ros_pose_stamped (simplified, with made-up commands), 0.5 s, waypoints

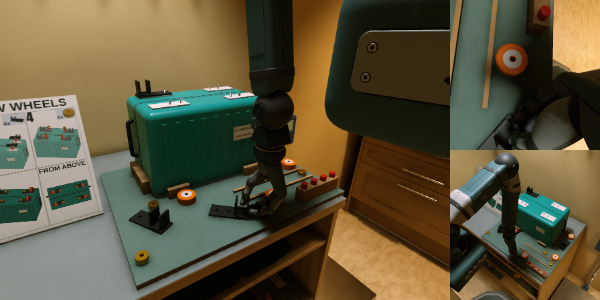R 388 -29 43, 44 41 -80, -58 -55 -60, 10, tips 16 34 124, 21 59 125, 4 59 125. Base. Camera 57 334 399, 69 -60 -41, -65 -76 1
pose: {position: {x: 0.3884, y: -0.0289, z: 0.0426}, orientation: {x: -0.870, y: 0.378, z: -0.128, w: 0.291}}
gripper: {position: 0.0102}
thumb: {thumb_x: 0.0155, thumb_y: 0.0340, thumb_z: 0.1237}
index: {index_x: 0.0212, index_y: 0.0593, index_z: 0.1246}
middle: {middle_x: 0.0041, middle_y: 0.0591, middle_z: 0.1248}
base: {forward: 0.0000, left: 0.0000, turn_left: 0.000}

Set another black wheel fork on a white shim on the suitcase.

pose: {position: {x: 0.3884, y: -0.0289, z: 0.0579}, orientation: {x: -0.870, y: 0.378, z: -0.128, w: 0.291}}
gripper: {position: 0.0088}
thumb: {thumb_x: 0.0154, thumb_y: 0.0351, thumb_z: 0.1233}
index: {index_x: 0.0212, index_y: 0.0589, index_z: 0.1244}
middle: {middle_x: 0.0041, middle_y: 0.0589, middle_z: 0.1252}
